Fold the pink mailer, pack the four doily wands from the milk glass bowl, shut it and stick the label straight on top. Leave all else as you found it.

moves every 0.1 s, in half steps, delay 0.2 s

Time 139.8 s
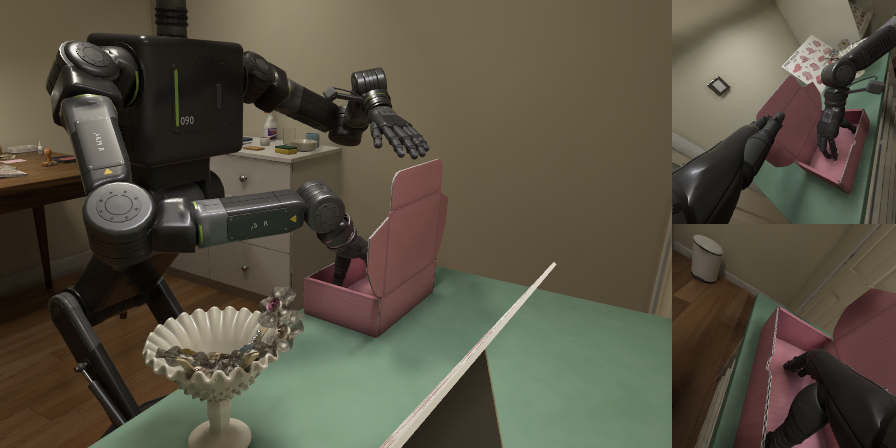C517 R510604476502600501578498562096t515489623i521601626m504608625r487605621l472603603e420557428 L522550516509597478464524590029t556396574i527357597m504347602r482355597l460377586e507542619

Rm499501500 L490476410503464501500
Rm499500500 L526482419505478504500
Rt500504501m499499501 L552492431506490506500
Rm499498501 L561504442506498506500
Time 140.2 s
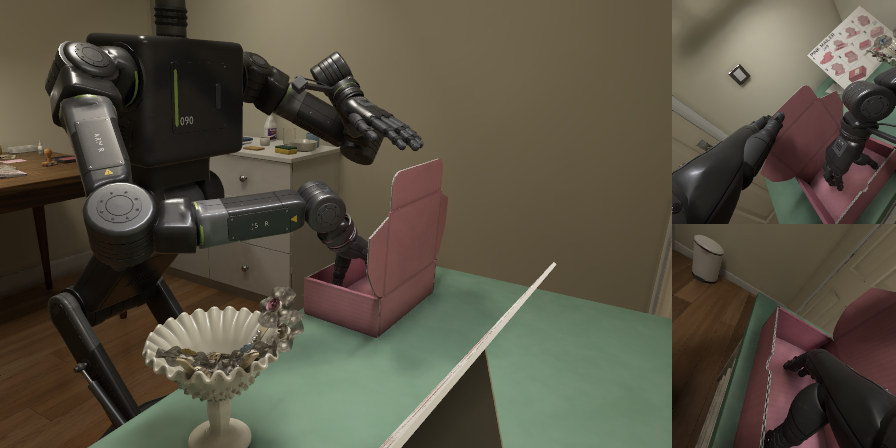C517 R510604475502600501578498562096t516490623i521602626m504609625r487605621l472603603e420557428 L514545499516597481439525575029t556396574i527357597m504346602r482355597l460377586e515547586

Ri500503499m499497501 L550518458505500504500t501500500
Ri501504499m499496502 L529532478
L504534500
Ri501504499m499495502 L481524516
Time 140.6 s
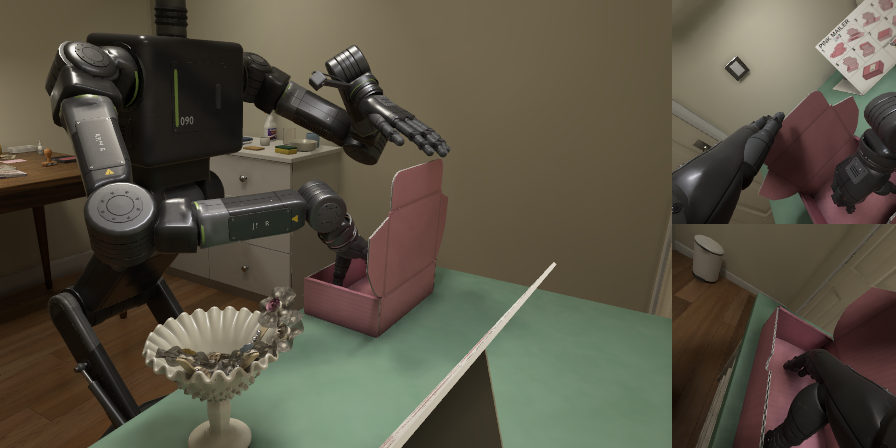C517 R510604476502600501578498562096t516490623i521602626m504609624r487605621l472603603e421557428 L524544485513598486433519571029t556396574i527357597m504346602r482355597l460377586e517544574

Rt499504501i499500500m499495502 L468510524t498500500
Rm499494502 L460506526
L462510525496500498500t499500500
Rm500493502 L463518524492500491500
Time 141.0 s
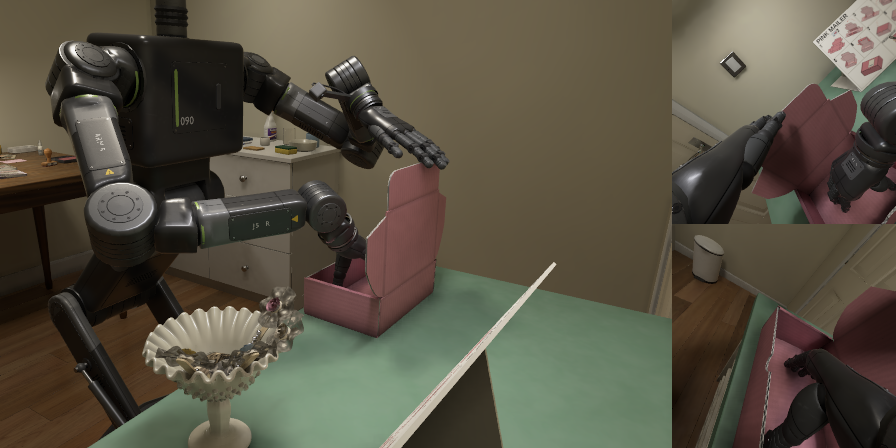C517 R510604476502600501578498562096t516490623i522606624m504608625r487605621l472603603e421557428 L523549486513598486433519571030t557396574i527356597m504346602r482355597l460377586e515547577

L469524519487500487500
Ri501499500m500492502 L477528512482502483500t498499500
Rm500491502 L490532503480500482500t500499500
L501536497478500478500t501500500i500502502
